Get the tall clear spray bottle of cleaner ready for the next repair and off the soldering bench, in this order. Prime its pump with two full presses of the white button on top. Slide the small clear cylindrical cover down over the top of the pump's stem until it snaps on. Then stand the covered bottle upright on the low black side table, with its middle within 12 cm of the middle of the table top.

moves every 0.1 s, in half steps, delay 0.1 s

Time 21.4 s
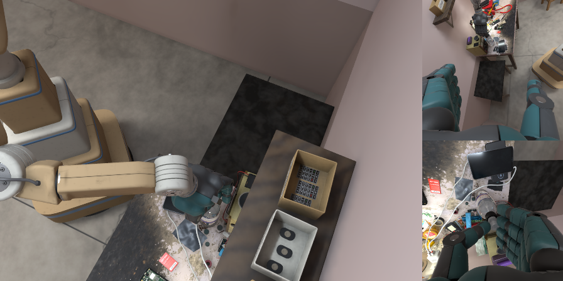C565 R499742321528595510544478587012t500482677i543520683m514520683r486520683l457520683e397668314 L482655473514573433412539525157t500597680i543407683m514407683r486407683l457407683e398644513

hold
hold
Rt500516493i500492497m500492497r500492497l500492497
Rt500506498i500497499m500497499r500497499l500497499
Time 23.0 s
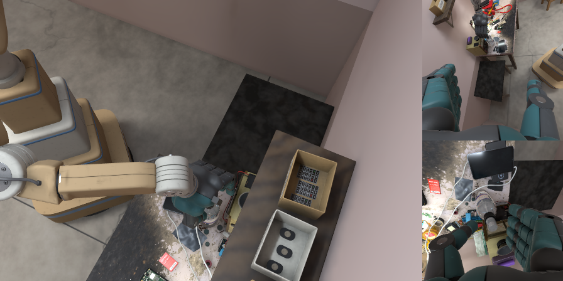C565 R499743321528595510544478587074t500449680i543549683m514549683r486549683l457549683e397669314 L482655473514573433412539525157t500597680i543407683m514407683r486407683l457407683e398644513

hold
hold
hold
hold
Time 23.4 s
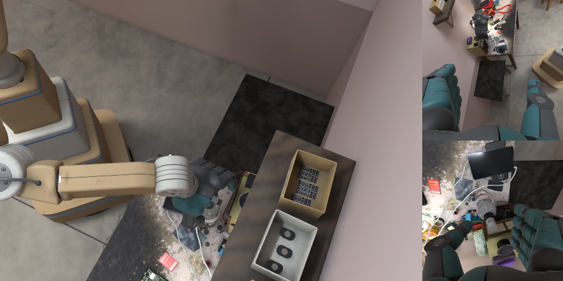C565 R499743321528595510544478587093t500439680i543558683m514558683r486558683l457558683e397669314 L482655473514573433412539525157t500597680i543407683m514407683r486407683l457407683e398644513

hold
hold
R496492501
R492480499
R487466498
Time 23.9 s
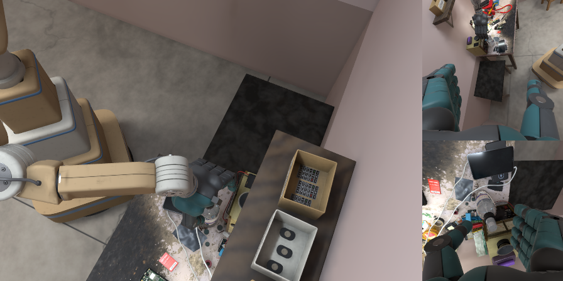C565 R499743321528595510544478587094t500439680i543558683m514558683r486558683l457558683e397669314 L482655473514573433412539525157t500597680i543407683m514407683r486407683l457407683e398644513

R485464497497498497500
R482474500495496494500
R481490503492494488500
R481504506489490483500
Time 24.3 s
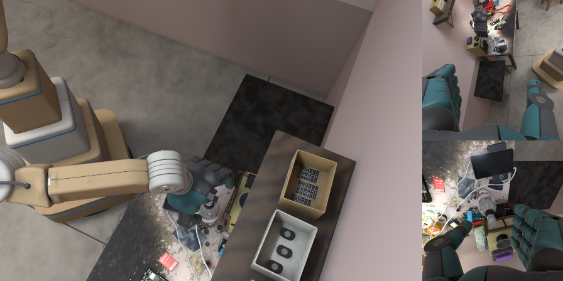C565 R497738321530595509542479588094t500439680i543558683m514558683r486558683l457558683e393665309 L482655473514573433412539525157t500597680i543407683m514407683r486407683l457407683e398644513

R478514505484486482500
R477516507482484479500
R475516508482484476500
R475518511482484476500
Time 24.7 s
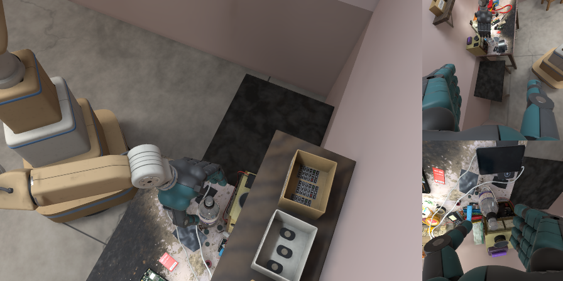C565 R493740321543590501531484594094t500439680i543558683m514558683r486558683l457558683e383667305 L482655473513573433412539525157t500597680i543407683m514407683r486407683l457407683e398644513

R477518509482484476500
R478516508483484477500
R480514507484486482500
R482510507487488485500
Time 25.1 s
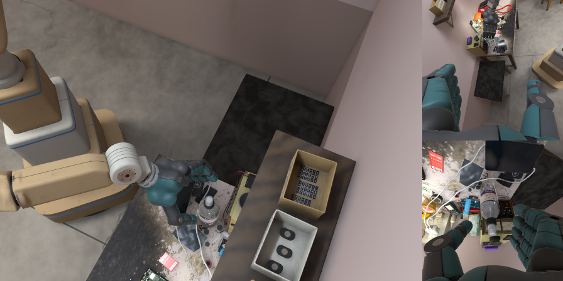C565 R489745323558581496517493598094t500439680i543558683m514558683r486558683l457558683e371672305 L482655473514573433412539525157t500597680i543407683m514407683r486407683l457407683e399644513

R485508504491492486500
R487506503494494490500
hold
hold
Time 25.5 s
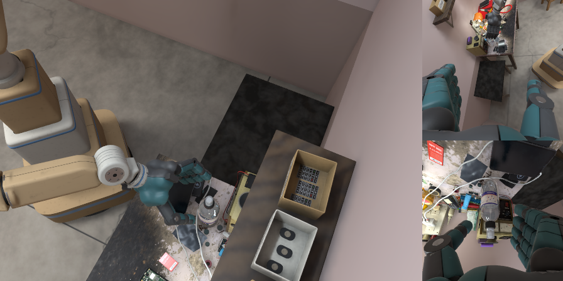C565 R486747324565575494510499599094t500439680i543558683m514558683r486558683l457558683e365676306 L482655473514573433412539525157t500597680i543407683m514407683r486407683l457407683e399644513

R497496503
hold
R498498501
R506508498
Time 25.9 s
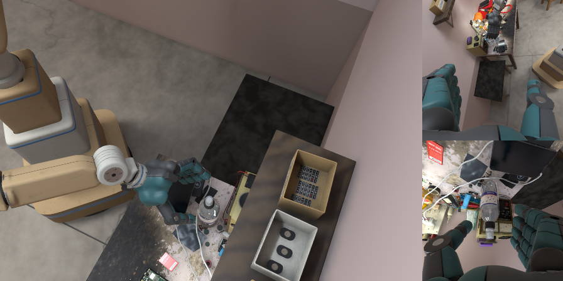C565 R486748324566575494509500600094t500439680i543558683m514558683r486558683l457558683e364676306 L482655473514573433412539525157t500597680i543407683m514407683r486407683l457407683e399644513

R513522497
R523534496
R527540495
R529542494499500498500
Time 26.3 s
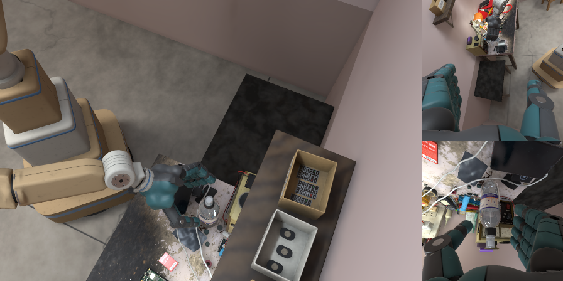C565 R489753323566575494509500600094t500439680i543558683m514558683r486558683l457558683e367680310 L482655473514573434412539525157t500597680i543407683m514407683r486407683l457407683e399644513

R527540495
R523534496
R517528499
R514522498
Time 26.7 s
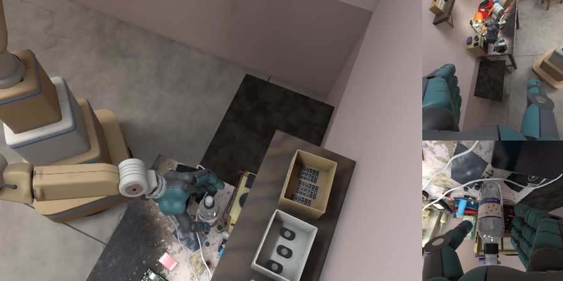C565 R496763322567574494509500600094t500439680i543558683m514558683r486558683l457558683e373686318 L482655473514573434412539525157t500597680i543407683m514407683r486407683l457407683e399644513

R513518500
R506508500
R498498501
hold
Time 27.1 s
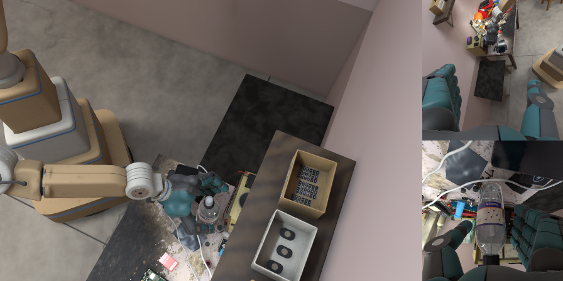C565 R500768321567574494509500600094t500439680i543558683m514558683r486558683l457558683e377688322 L482655473514573434412539525157t500597680i543407683m514407683r486407683l457407683e398644513

hold
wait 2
Rt500506500i500494500m500494500r500494500l500494500
Rt500512500i500489500m500489500r500489500l500489500
Rt500513500i500488500m500488500r500488500l500488500
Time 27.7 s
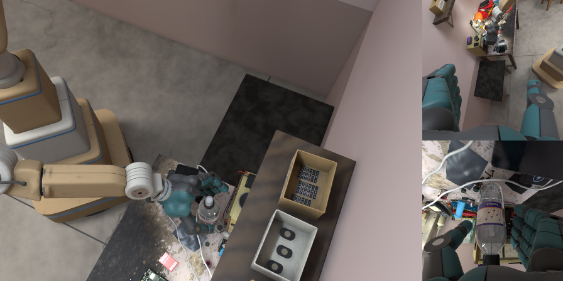C565 R499767321567574494509500600093t500439680i543558683m514558683r486558683l457558683e377688322 L482655473514573433412539525157t500597680i543407683m514407683r486407683l457407683e399644513

Rt500512500i500488500m500488500r500488500l500488500
Rt500512500i500488500m500488500r500488500l500488500
Rt500512500i500488500m500488500r500488500l500488500
Rt500503500i500501500m500501500r500501500l500501500
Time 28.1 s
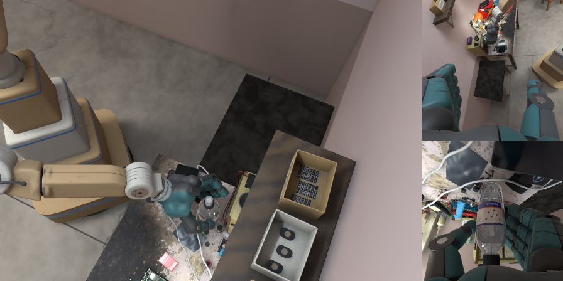C565 R499767321567574494509500600063t500453680i543542684m514542684r486542684l457542684e377688322 L482655473514573433412539525157t500597680i543407683m514407683r486407683l457407683e399644513

Rt500502500i500502500m500502500r500502500l500502500
Rt500507498i500500499m500500499r500500499l500500499
Rt500514497i500495499m500495499r500495499l500495499
hold
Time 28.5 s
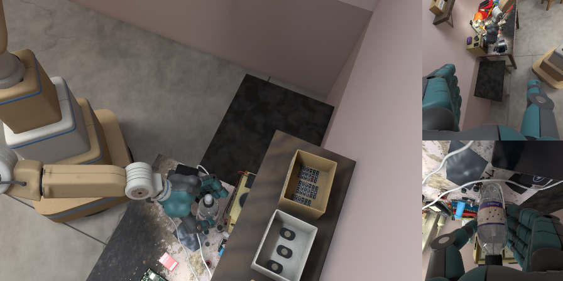C565 R499767321567574494509500600061t500455680i543542684m514542684r486542684l457542684e377688322 L482655473514573433412539525157t500597680i543407683m514407683r486407683l457407683e399644513

Rt500515497i500492499m500492499r500492499l500492499
Rm500491499
Ri500492499r500492499l500492499
hold
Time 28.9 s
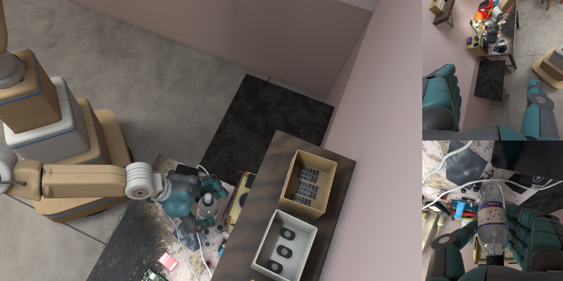C565 R499768321567574494509500600056t500459679i543540683m514540683r486540683l457540683e377688322 L482655473514573433412539525157t500597680i543407683m514407683r486407683l457407683e399644513

hold
R491476502
R485456507
R484438516
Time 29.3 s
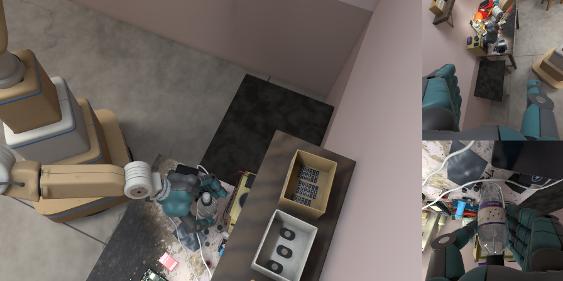C565 R499765322567574494509500600055t500459679i543540683m514540683r486540683l457540683e376688321 L482655473514573433411539525157t500597680i543407683m514407683r486407683l457407683e399644513

R486432527
R503446553500492500500
R521468577500484500500
R533482592500482500500
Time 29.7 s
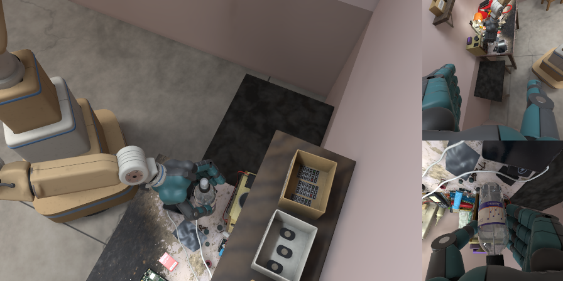C565 R498754330567574497505500600055t500459679i543540683m514540683r486540683l457540683e373685316 L481655473514573433412539525157t500597680i543407683m514407683r486407683l457407683e398644513

R536490595500482500500
R536492598500482500500
R533490598502482499500
R533488598502482499500
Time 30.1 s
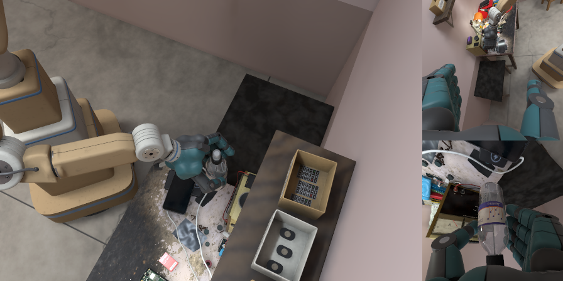C565 R507753351566575505491500600055t500459679i543540683m514540683r486540683l457540683e381691327 L482655473514573434411539525157t500597680i543407683m514407683r486407683l457407683e399644513

R535490597500482500500
R540484597500482500500
R543480592500482500500
R550472586502484499500
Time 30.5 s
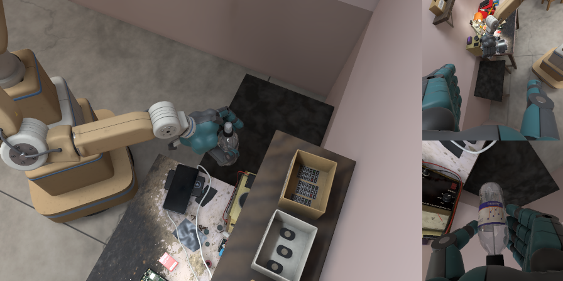C565 R516752372565574514478500598055t500459679i543540683m514540683r486540683l457540683e390695340 L482655473514573434412539525157t500597680i543407683m514407683r486407683l457407683e398645513

R553464581502484499500
R556454573501488502500
R561446566500490500500
R563440559500490500500
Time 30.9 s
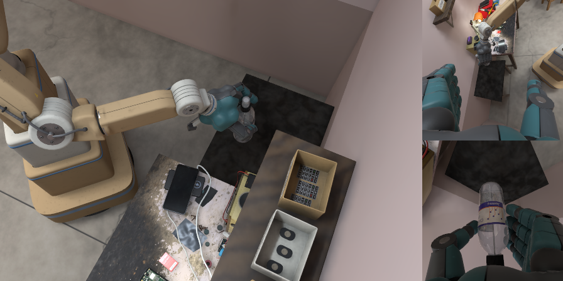C565 R527746387563574521469500595055t500459679i543540683m514540683r486540683l457540683e404692352 L482655473514573434412539525157t500597680i543407683m514407683r486407683l457407683e398645513

R565436552500490500500
R564434548500492500500
R563436546500492500500
R553444541500492500500
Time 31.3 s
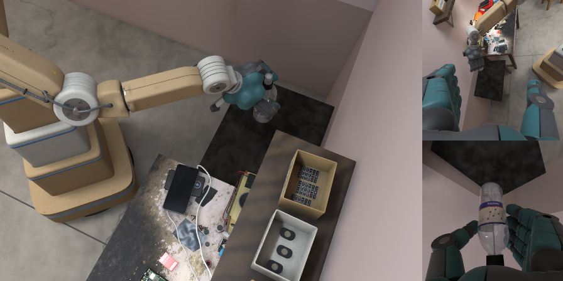C565 R545733401561575526461500592055t500459679i543540683m514540683r486540683l457540683e420681363 L482655473514573434412539525157t500597680i543407683m514407683r486407683l457407683e398645513

R543450535502494499500
R529460525499496498500
R518468519499496498500
R505478512
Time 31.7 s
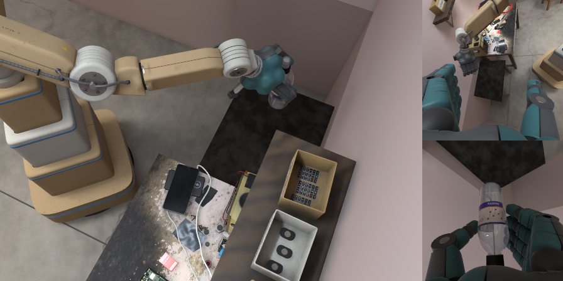C565 R555725408560575529456500590055t500459679i543540683m514540683r486540683l457540683e431669372 L482655473514573434412539525157t500597680i543407683m514407683r486407683l457407683e398645513

hold
hold
R492494499 L494498500
R492500499e514484517 L494504502e506490498
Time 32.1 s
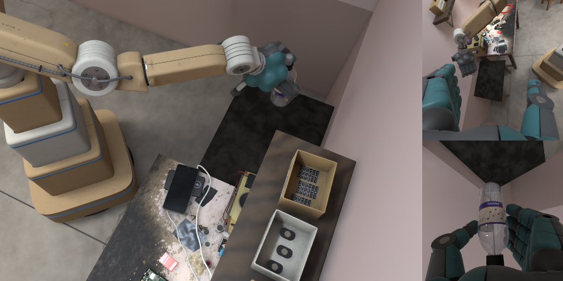C565 R556724408560574530456500590055t500459679i543540683m514540683r486540683l457540683e433666374 L482655473514573434412539525157t500597680i543407683m514407683r486407683l457407683e398645513

R491508502e514494517 L494514502e506500498
R491518502e514504517 L494522502e506508498
R491524502e514512517 L496528501e507514496
R490532501e513518515 L494534500e507522496
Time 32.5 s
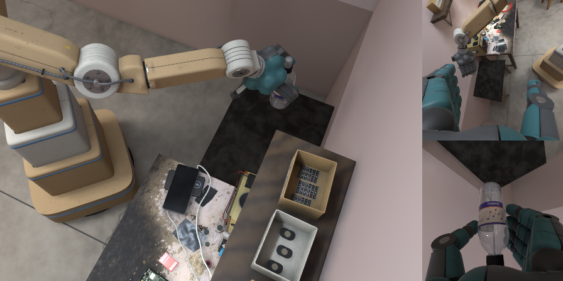C565 R556728409560574530456500590055t500459679i543540683m514540683r486540683l457540683e433669374 L482659473514573434412539525157t500597680i543407683m514407683r486407683l457407683e398648513

R490538501e514520517 L494542500e505528496
R492544499e514518520 L493550501e505532496
R493538501e516518518 L493544501e505530496
R490534501e513522515 L496540501e506526498
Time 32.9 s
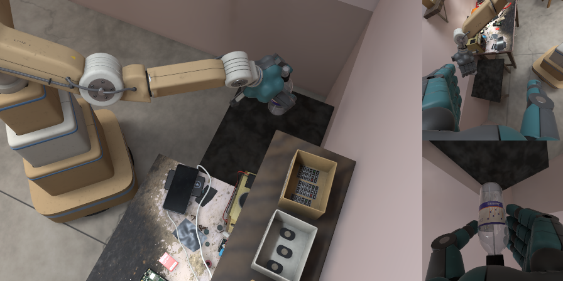C565 R556739408560574530456500590055t500459679i543540683m514540683r486540683l457540683e433678374 L482670473514573434411539525157t500597680i543407683m514407683r486407683l457407683e398658513

R490532501e513522515 L496536501e507524496
R489534499e513522515 L493538501e506526498
R490532501e514520517 L493538501e506526498
R491530502e514518517 L496536501e506524498
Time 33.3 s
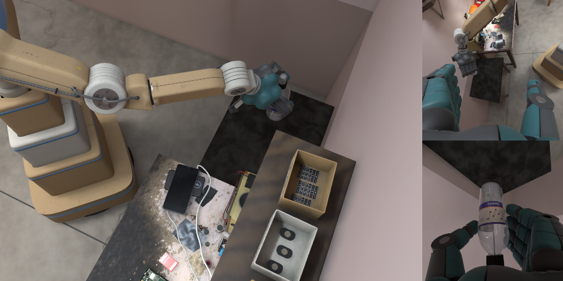C565 R556748408560574530456500590055t500459679i543540683m514540683r486540683l457540683e433687374 L482679473514573434412539525157t500597680i543407683m514407683r486407683l457407683e398667513

R491534502e514518517 L496536501e507524496
R491532502e513520515 L493536501e506526498
R490532501e512522514 L493536501e506526498
R492528499e512522514 L496534501e507524496
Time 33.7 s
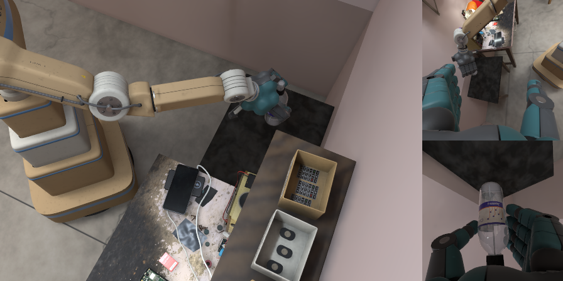C565 R556757409560574530456500590055t500459679i543540683m514540683r486540683l457540683e433696374 L482688473514573434412539525157t500597680i543407683m514407683r486407683l457407683e398677513

R492534499e513522515 L496538501e507526496
R492534499e513524515 L496538501e506528498
R491534502e513524515 L494538500e506528498
R491532502e512524514 L494536500e506526498
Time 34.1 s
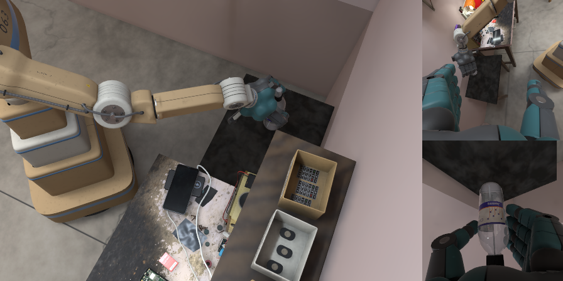C565 R556765408560574530456500590055t500459679i543540683m514540683r486540683l457540683e433705374 L482696473514573433412539525157t500597680i543407683m514407683r486407683l457407683e398686513

R491530502e512524514 L494534500e507526499
R493530501e513524512 L496536501e507526499
R493532498e513524512 L494538502e507528499
R493534501e513524512 L494538502e507530499
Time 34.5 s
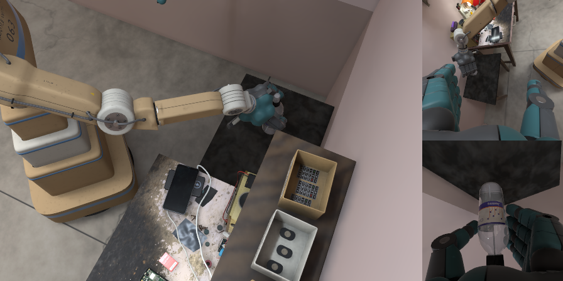C565 R556775408560574530456500590055t500459679i543540683m514540683r486540683l457540683e433715374 L482706473514573434412539525157t500597680i543407683m514407683r486407683l457407683e399695513

R493530501e513526512 L496536501e507528499
R493532501e513528512 L496538501e507530499
R493532501e512528511 L494536500e507530499
R493532501e512528511 L494534500e507530499
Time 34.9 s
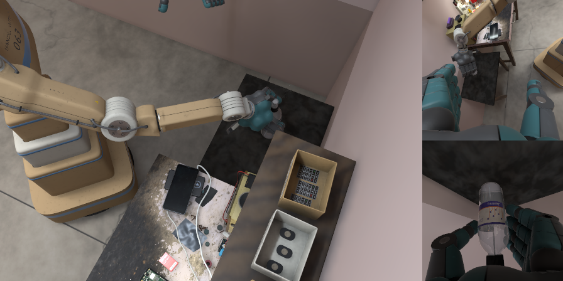C565 R556782408560574530456500590055t500459679i543540683m514540683r486540683l457540683e434724373 L482714473514573433412539525157t500597680i543407683m514407683r486407683l457407683e399704513

R493532501e512528511 L496536501e507530499
R494532500e512528511 L496534501e507528499
R494530500e511530509 L496532501e508530501
R494520500e511532507 L496526501e511526501
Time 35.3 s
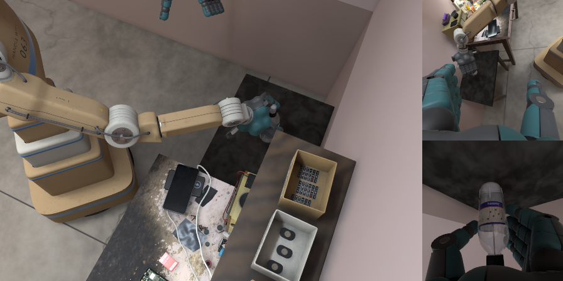C565 R556791409560574530456500590055t500459679i543540683m514540683r486540683l457540683e434734373 L482722473514573433411539525157t500597680i543407683m514407683r486407683l457407683e400714514

R493512501e511522507 L493518501e508518501
R494506500e512506511 L493508501e507506499
L496500501
R493494501
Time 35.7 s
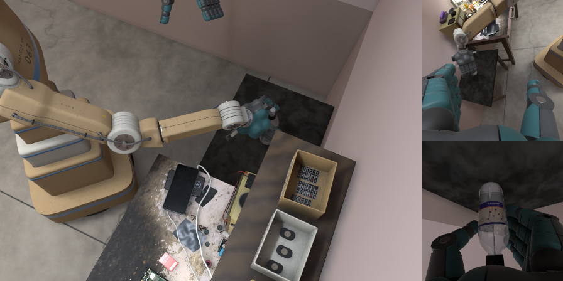C565 R556796408560574530456500590055t500459679i543540683m514540683r486540683l457540683e434742372 L482727473514573433412539525157t500597680i543407683m514407683r486407683l457407683e400720514

hold
hold
hold
R496506501
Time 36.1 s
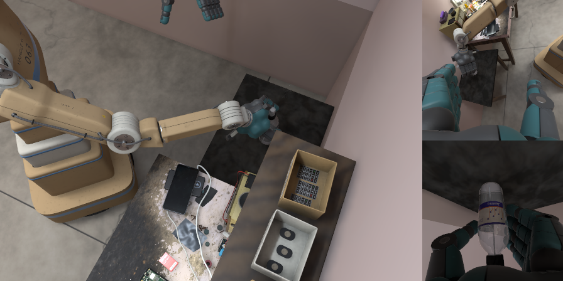C565 R556796408560574530456500590055t500459679i543540683m514540683r486540683l457540683e434742372 L482727473514573433412539525157t500597680i543407683m514407683r486407683l457407683e401720514

R493518501
R493518501
R494510500
R493506501
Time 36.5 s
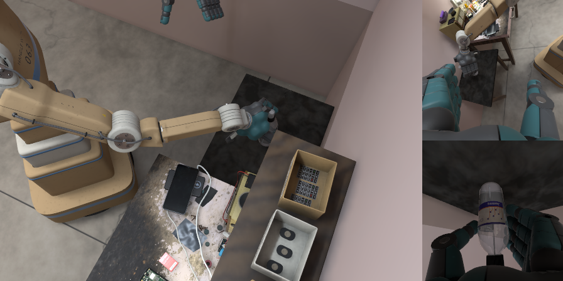C565 R556800408560574530456500590055t500459679i543540683m514540683r486540683l457540683e434742373 L482727473514573433412539525157t500597680i543407683m514407683r486407683l457407683e400720514

R493506501
R493502501t500513498m500491498
hold
hold
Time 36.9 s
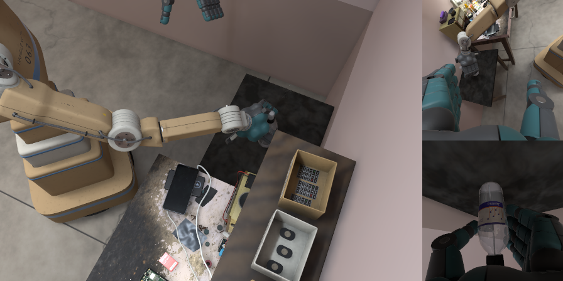C565 R556803408560574530456500590055t500458679i543540683m514540683r486540683l457540683e434742374 L482727473514573434412539525157t500597680i543407683m514407683r486407683l457407683e400720514

R493494501
hold
R493496501
R493500501
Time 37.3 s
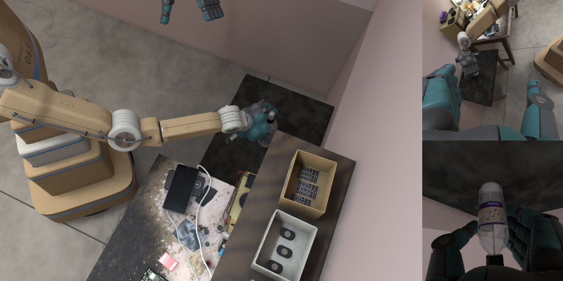C565 R556803408560574530456500590056t500458679i543540683m514540683r486539683l457539683e434742374 L482727473514573433412539525157t500597680i543407683m514407683r486407683l457407683e400720514

R493502501
hold
hold
R492500499t500507499i500496499m500496499r500496499l500496499
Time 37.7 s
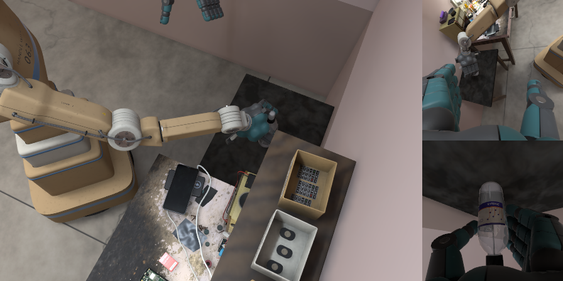C565 R556803409560574530456500590056t500458679i543539683m514540683r486539683l457539683e434742374 L482727473514573433412539525157t500597680i543407683m514407683r486407683l457407683e401720514

R492496499t500501500i500501500m500501500r500501500l500501500
Rt500499500
Rt500499500i500502500m500502500r500502500l500502500
Rt500498500i500502500m500502500r500502500l500502500
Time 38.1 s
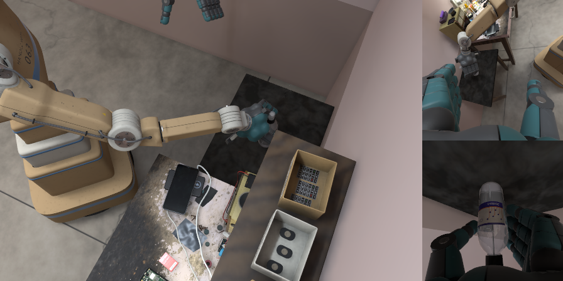C565 R556803408560574530456500590058t500457680i543541683m514541683r486541683l457541683e434742374 L482727473514573433412539525157t500597680i543407683m514407683r486407683l457407683e401720514

R490494501t500498500i500503500m500503500r500503500l500503500
R481486496t500491500i500508500m500510500r500508500l500508500
R470474489t500483500i500513500m500514500r500513500l500513500
R460464481t500478500i500517500m500518500r500517500l500517500
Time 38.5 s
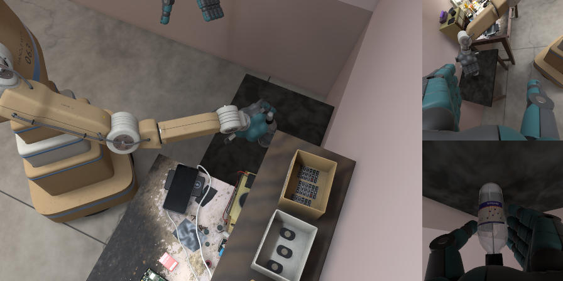C565 R554802408560574529456500590064t500454680i543544683m514544683r486544683l457544683e433744372 L482727473514573433412539525157t500597680i543407683m514407683r486407683l457407683e401720514

R456460479t500480500i500516500m500516500r500516500l500516500
R453460479t500487500
R453458479t500494500
R452452478t500499500
